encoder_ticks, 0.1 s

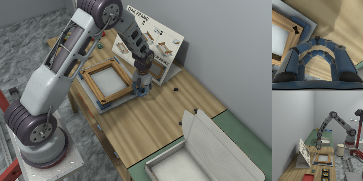R joints -14 45 108 -1 27 72, 742 124 892, 0 -1 -100, 55 -84 1, 4, tips 19 -10 146, 18 9 146, -18 5 145, -18 -6 145. Torso joints 511. Base. Camera 276 -562 1884, 34 55 -76, 85 -52 1
1892,2561,3282,2034,2351,2862,4,19,-10,146,18,9,146,-18,5,145,-18,-6,145,511,0,0,2048

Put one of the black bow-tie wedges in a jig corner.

1841,2555,3300,2042,2342,2787,0,19,-1,141,18,-6,138,-18,-9,138,-18,8,138,511,0,0,2048
